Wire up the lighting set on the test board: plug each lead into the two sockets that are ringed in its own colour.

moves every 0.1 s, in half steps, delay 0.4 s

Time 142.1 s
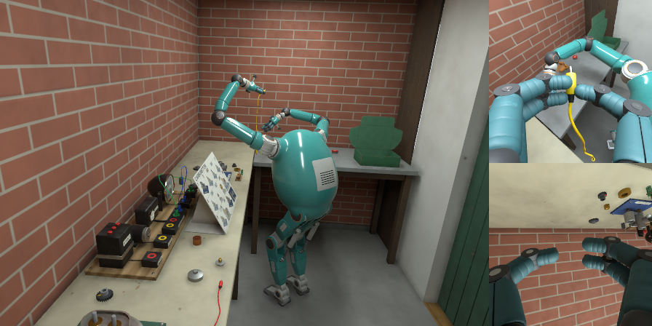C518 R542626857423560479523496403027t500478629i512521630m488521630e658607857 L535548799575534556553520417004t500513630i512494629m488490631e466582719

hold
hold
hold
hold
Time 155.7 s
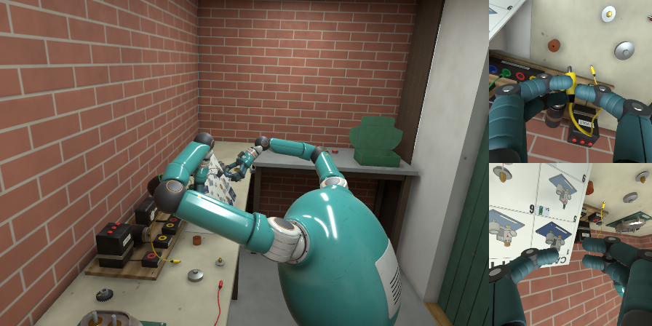C518 R487626588433560456552496415027t500478629i512521630m488521630e598607624 L460631529484598508508509401004t500513630i512494630m488490631e452592455

L453544549494514535500e507510548
L449540550496514535500
L447538550498514534500
L445534550498514534500
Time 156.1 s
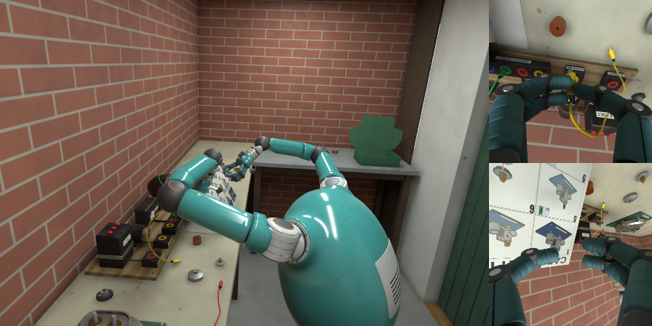C518 R487626588433560456552496415027t500478629i512521630m488521630e598607624 L454643538463593505498505400004t500514630i512494630m488490631e452595463

L441532550498514534500
L441528548500514534500
L442526546501512532500
L454520537501510526500e509512527
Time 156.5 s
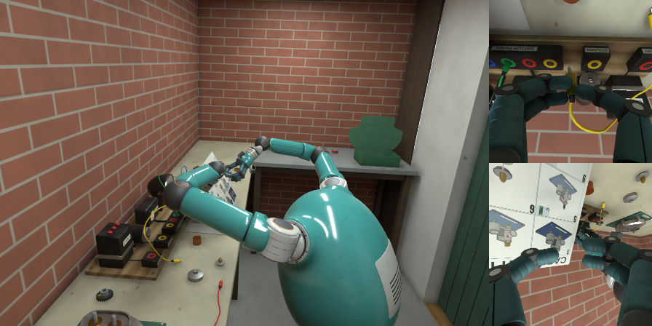C518 R487626588433560456552496415027t500478629i512521630m488521630e598607624 L441652550439579508485498401004t500514630i512494630m488490631e454599475

L466514526502508520500e510496521
L481504512e507490509
L494502503
L500500498500500500500
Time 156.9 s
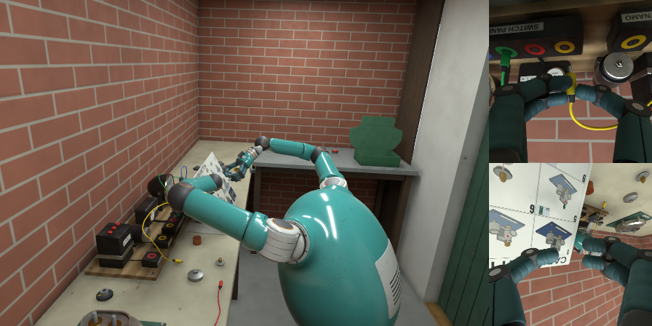C518 R487626588433560456552496415027t500478629i512521630m488521630e598607624 L428658561423562514477493403004t500514630i512494630m488490631e456604482

hold
L500500500
hold
L502508496498500500500
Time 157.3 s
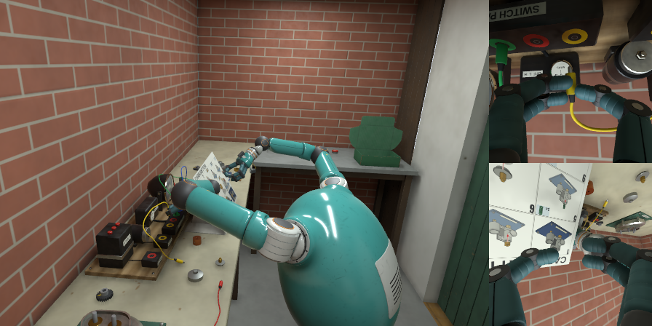C518 R487626588433560456552496415027t500478629i512521630m488521630e598606624 L425659563419557517475492404004t500514630i512494630m488490631e457602484

L505524489496500498500
L507532489496500498500
L504528496
L502522500
L500518500
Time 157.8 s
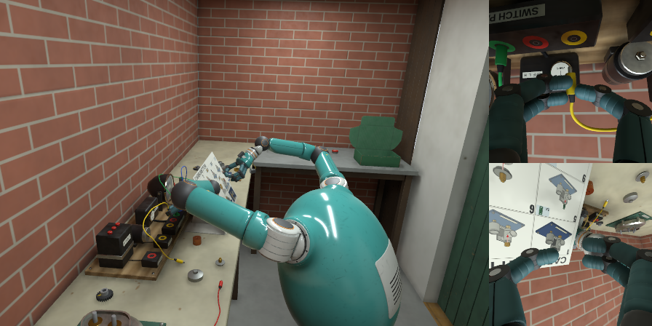C518 R487626588433560456552496415027t500478629i512521630m488521630e598606624 L425660563419557516475491404004t500514630i512494630m488490631e457603484

L500514500
L500510500e503498506
L500506500e502494504
Le502496504
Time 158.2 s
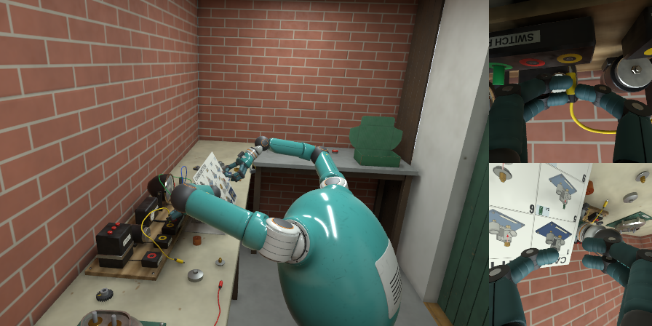C518 R487626588433560456552496415027t500478629i512521630m488521630e598606624 L426666562420558515475490404004t500514630i512494630m488490631e457606484

L500502500
hold
hold
hold
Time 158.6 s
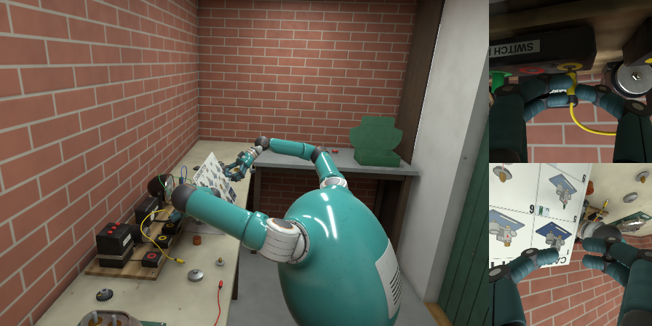C518 R487626588433560456552496415027t500478629i512521630m488521630e598607624 L426668562420558515475490404004t500514630i512494630m488490631e457605485

hold
hold
hold
hold
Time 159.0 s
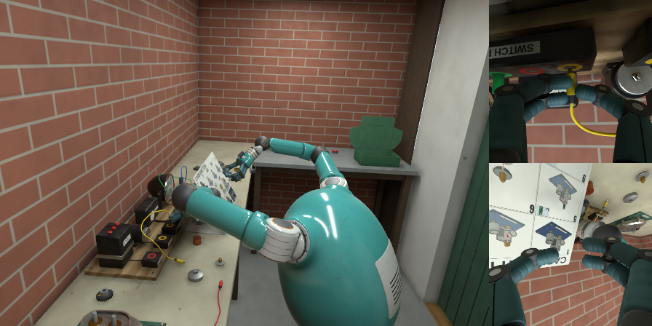C518 R487626588433560456552496415027t500478629i512521630m488521630e598606624 L426668562420558515475490404004t500514630i512494630m488490631e457605485

hold
Lt500496498i500501500m500504498
L498502498t500494497i500502499m500505498
L498506500t500493496i500503498m500506497
L498512502
L502514502t500492495i500503498m500508495
L504516500t500491495m500510495
L502516500t500490494i500503499m500511494
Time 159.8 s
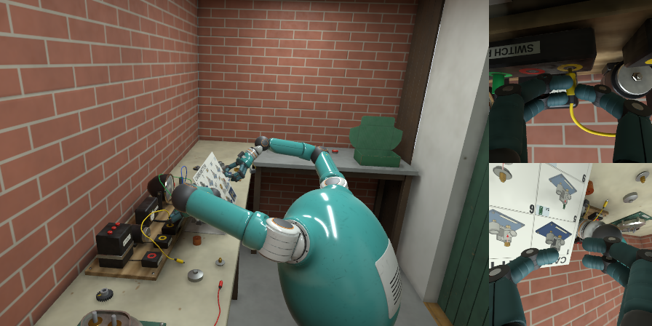C518 R487626588433560456552496415027t500478629i512521630m488521630e598606624 L426668561420558515475490404003t500513630i512495629m488490631e457606485

L500518502t500489493i500503498m500512493
L496518502t500488492i500504498m500513492
L496518502t500487492
L498518502
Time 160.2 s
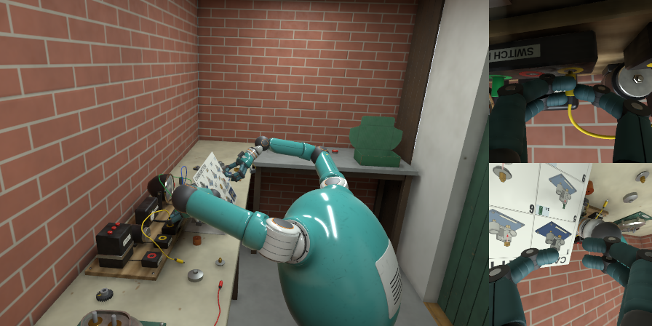C518 R487626588433560456552496415027t500478629i512521630m488521630e598606624 L426669562419557515475490404001t500512629i512498627m488490631e457606485

L500520500
L500520500
hold
L500520502498500498500
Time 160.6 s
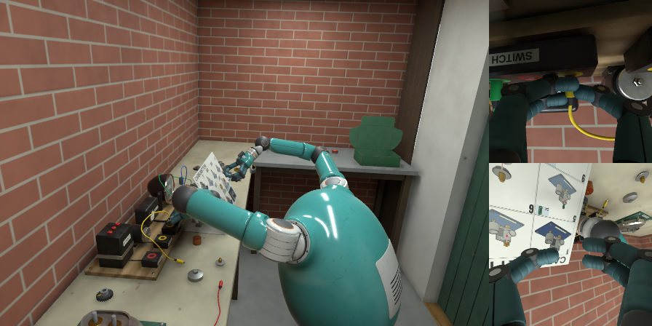C518 R487626588433560456552496415027t500478629i512521630m488521630e598606624 L425670562419557515475490404000t500512629i512501626m488490630e457607486

hold
hold
L500514500t500490494m500510496
L500510500t500497498i500501500m500504499
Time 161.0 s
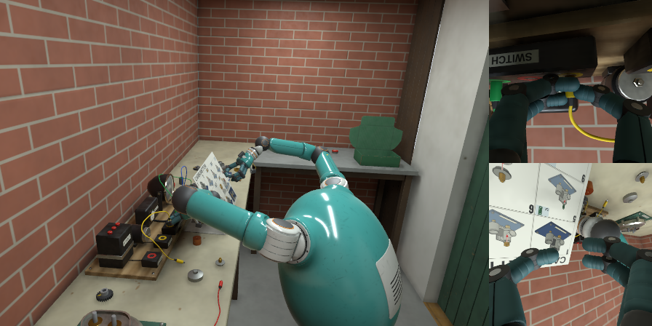C518 R487626588433560456552496415027t500478629i512521630m488521630e598607624 L426671562419557515475490404000t500512629i512501626m488490630e457607486

L500504500t500501500i500499500m500499500
L500498500t500502500i500498500m500498500
L502492500t500503500i500496500m500496500
L506484499t500504500i500495500m500496500
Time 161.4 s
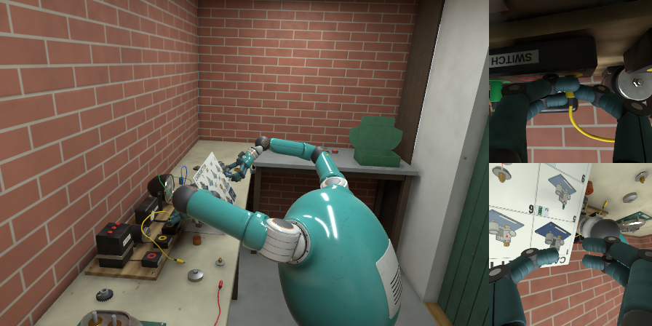C518 R487626588433560456552496415027t500478629i512521630m488521630e598607624 L426671562419557515475490404000t500512629i512501626m488490630e457607486

L514474497t500510501i500483503m500490500
L518466496t500507500i500483504m500493500
L520462498t500504500i500486504
L520466496m500498500
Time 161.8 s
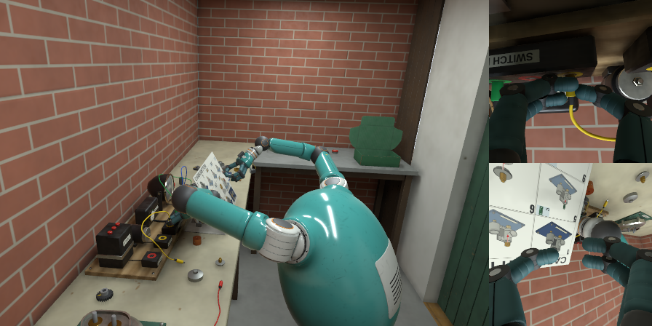C518 R487626588433560456552496415027t500478629i512521630m488521630e598607624 L426670562420558515475489404004t500514629i512500626m488488630e457606485

L512480499i500496501
L504494500
hold
hold
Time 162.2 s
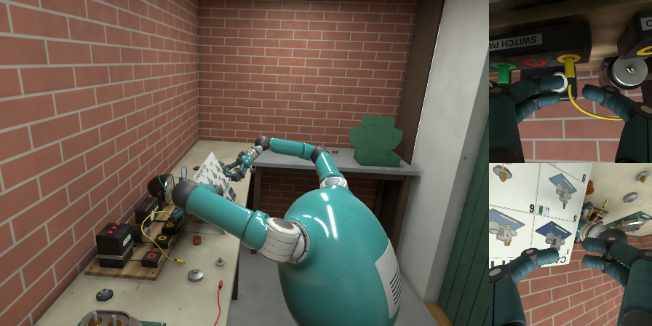C518 R487626588433560456552496415027t500478629i512521630m488521630e598606624 L430662561420557515475490404024t500522630i512482630m488480630e458601484

R500468500 L492478499
R500436500t500503499i500498499m500498499 L483452496
R500424498t500502500i500498500m500498500 L474428485
R500426498t500503500i500498500 L471422473
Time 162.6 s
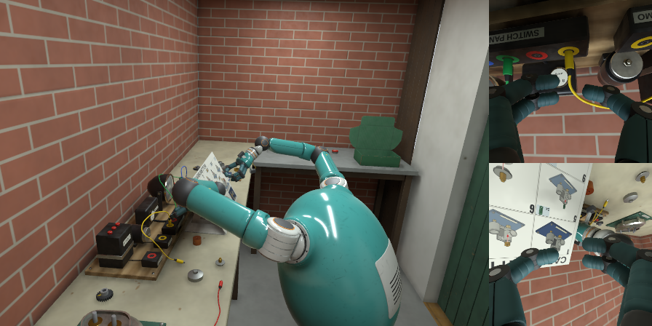C518 R487626588433560456552496415027t500478629i512521630m488521630e598606624 L431660561419557515475489404026t500522630i512479630m488479630e458600484

R500426500t500504499i500497499m500497499e483472494 L470422459e495476472
R500430500t500499500i500500501m500500501 L474428444
R500456498t500498501i500501501e489486495 L477438430e504438421
R500488498m500501501e494496499 L480450420e518424420
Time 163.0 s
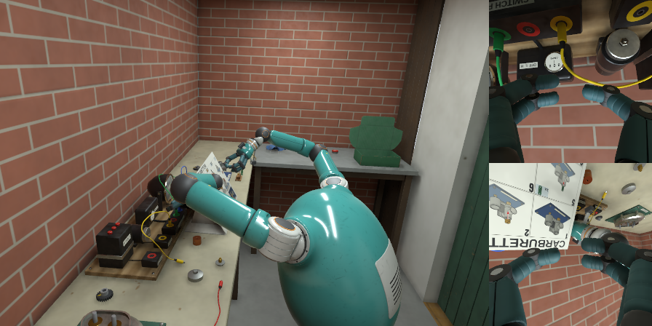C518 R487611588433560456552496415023t500480629i512519630m488520630e595602623 L426647558419557515475490404026t500522630i512479630m488479630e457593478

L485458415e519436416
L489468411e521448411
L490474407e525454409
L492484404e529462411
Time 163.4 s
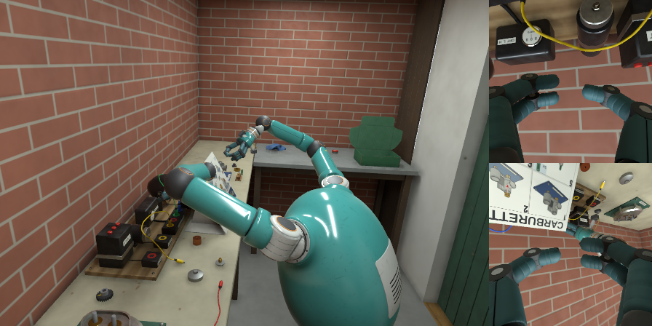C518 R487601588433560456552496415023t500480629i512519631m488519631e592599622 L420633543419557515475489404026t500522630i512479630m488479630e458582462

L494488406500500500500e535464412
L497492410e540466417
L500496426e533476434
L501500450e526484457
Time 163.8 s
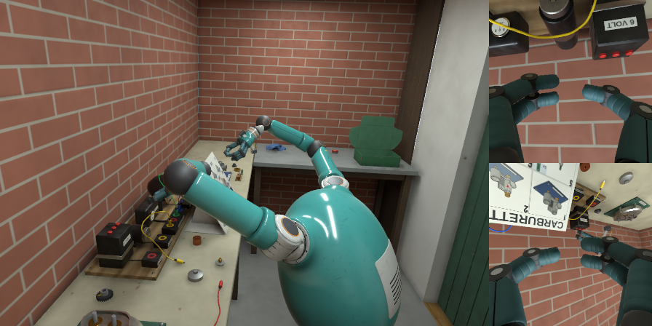C518 R487601588433560456552496415023t500479630i512519631m488519631e592599622 L418627523419557515475490404026t500522630i512479630m488479630e463572442

L499502476e514492480
Le505496493
L500500500500500498500
hold
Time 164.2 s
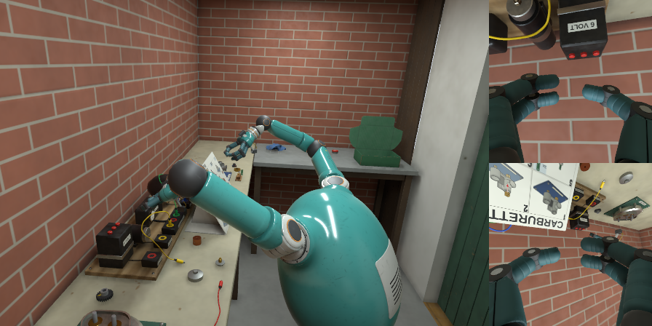C518 R487601588433560456552496415023t500479630i512519631m488519631e593598622 L417626507419557515474490404026t500522630i512479630m488479630e470567428

hold
B500500501
B501497507
B503491519
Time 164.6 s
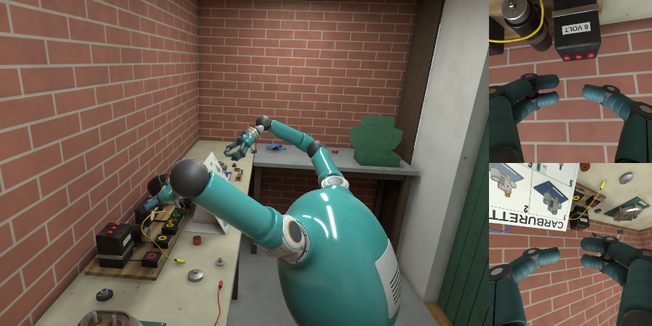C518 R487601588433560456552496415023t500479630i512519631m488519631e592599622 L417626506420558515474490404026t500522630i512479630m488479630e470566427

B505484533
B507478546
B509473556
B511469564
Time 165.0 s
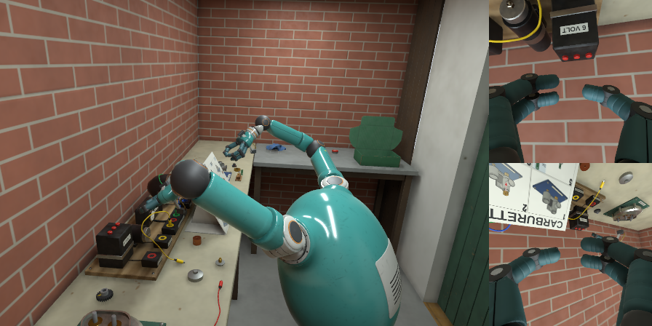C518 R486601587433560455553496416023t500479630i512519631m488519631e592599623 L417626504420558514476490403026t500522630i512479630m488479630e471566427

B512467569
B512466572
B512467572
B512468569
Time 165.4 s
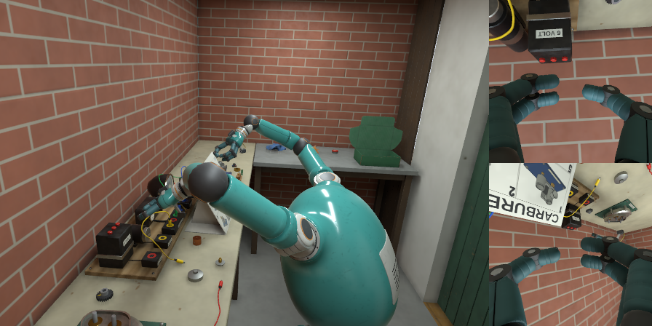C518 R475601583441560446565496424023t500479630i512519631m488519631e576599632 L419626491418558502490490401026t500522630i512479630m488479630e482566422

B511471562
B509475554
B507480543
B504485531
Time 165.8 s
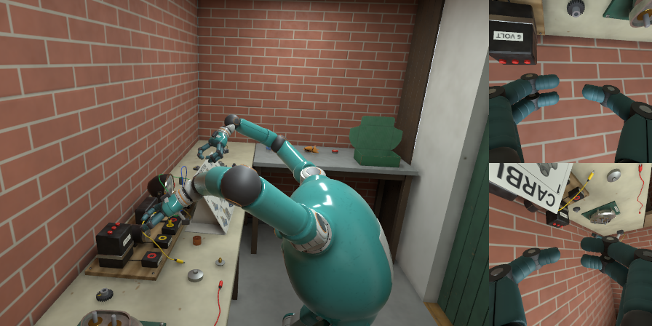C518 R458601573455560433581496442023t500479630i512519631m488519631e542599645 L426626470420558483514490401026t500522630i512479630m488479630e505566418

B502492517
hold
hold
hold
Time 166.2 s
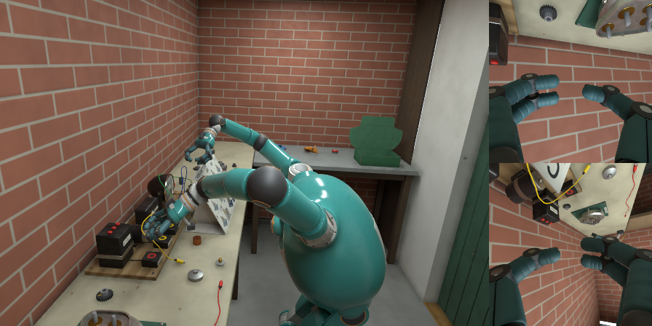C518 R450601566465560428588496453023t500479630i512519631m488519631e523599648 L432626460423558472527490404026t500522630i512479630m488479630e518566418

hold
hold
R498504480505506493500
R495510456511510489500
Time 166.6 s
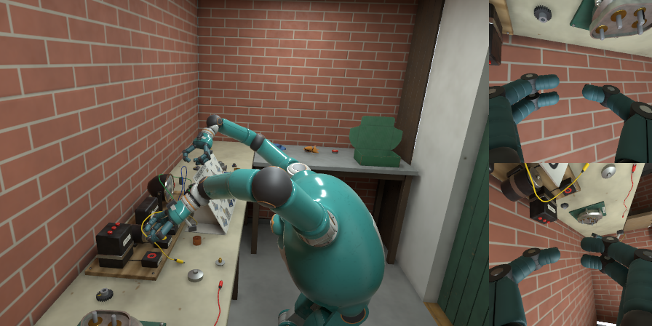C518 R449601565465560428589496454023t500479630i512519631m488519631e522599648 L432626458424558471528490405026t500522630i512479630m488479630e519566418

R493522436516514482500
R493534430518518478500
R491542431520520478500
R491548433520522478500e453470433
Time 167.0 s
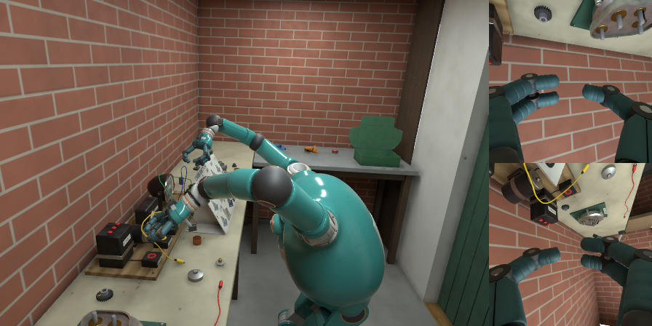C518 R449602561465564431587494451023t500479630i512519631m488519631e519597646 L432626459424558471528490405026t500522630i512479630m488479630e519566418

R493552432520522478500
R493552436520520478500
R492556439520520478500
R492558441520520478500
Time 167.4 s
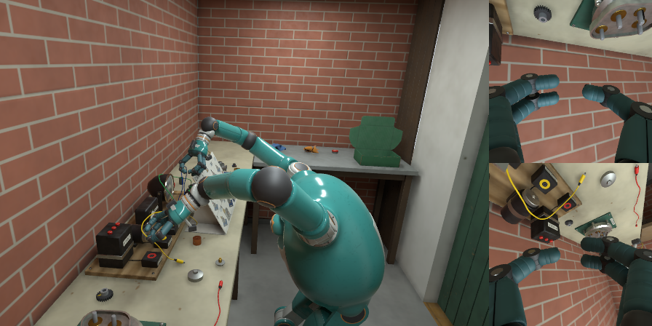C518 R447611546468578446577488437023t500479630i512519631m488519631e508592633 L432626459424558471528490405026t500522630i512479630m488479630e518566418

R494562444520520476500
R492562447520520476500
R493564448520520478500e473504410
R493566450520520478500
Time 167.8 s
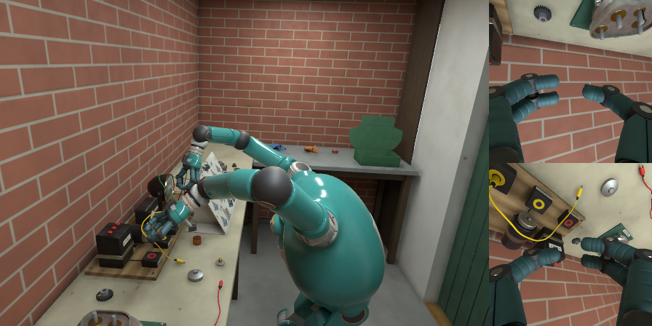C518 R445622535475588460566486426023t500479630i512519631m488519631e500589620 L432626459424558471528490405026t500522630i512479630m488479630e519567418

R493568454520520478500
R493574456520520478500
R494574460520520478500
R494576466520520478500
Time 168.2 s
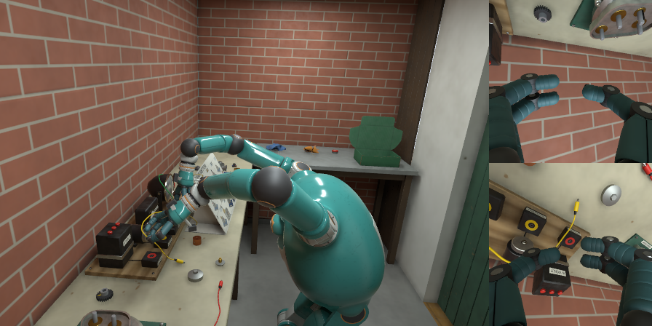C518 R443637522488597478549487414023t500479630i512519631m488519631e491591596 L432626459424558471528490405026t500522630i512479630m488479630e519566418

R495578472518520480500
R494578479518520480500
R497562488514516484500
R499542494511512489500
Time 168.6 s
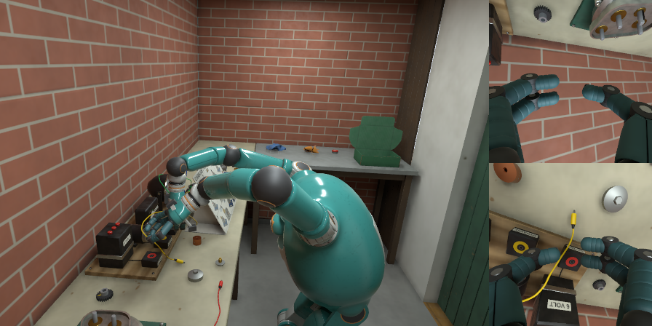C518 R442654514504600493534493406023t500479630i512519631m488519631e488600575 L432626459424558471528490405026t500522630i512479630m488479630e518566418

R498520500
R498508500
R498500500500500500500
hold
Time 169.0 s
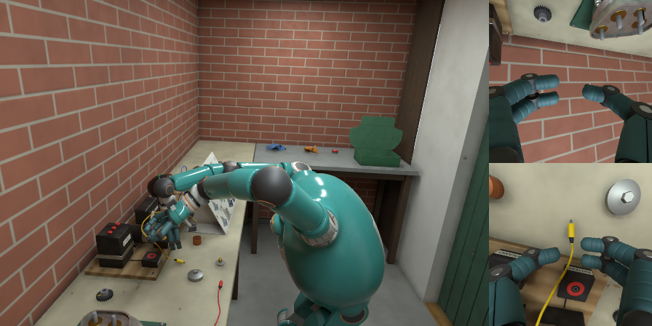C518 R442667511516599503521499402023t500479630i512519631m488519631e490611557 L432626459424558471528490405026t500522630i512479630m488479630e518566418

hold
hold
hold
R500524498500500502500
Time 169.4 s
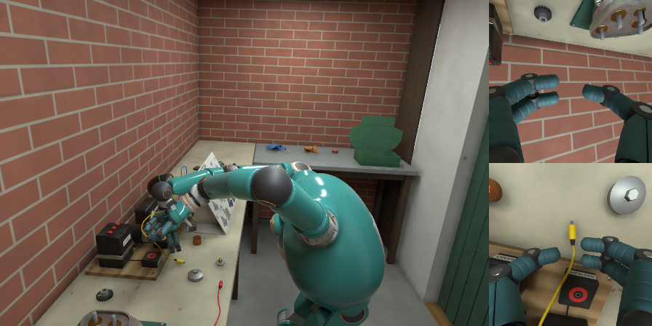C518 R442668511517598504521500402023t500479630i512519631m488519631e491612555 L432626459424558471528490405026t500522630i512479630m488479630e518566418

R500550496
R506560497498500502500e490520519
R510554499e489512529
R508538503
R504522502
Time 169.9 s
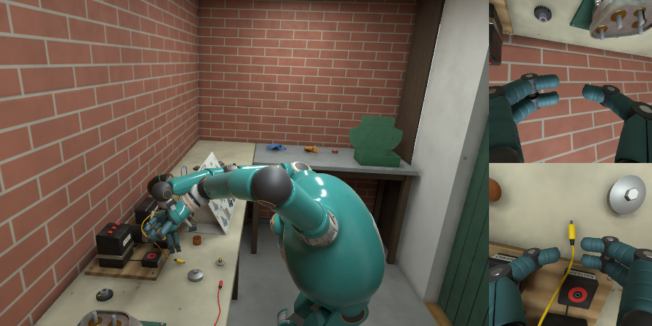C518 R442671511516599504521500402023t500479630i512519631m488519631e490614555 L432626459424558471528490405026t500522630i512479630m488479630e518566418

R500506500
hold
hold
hold
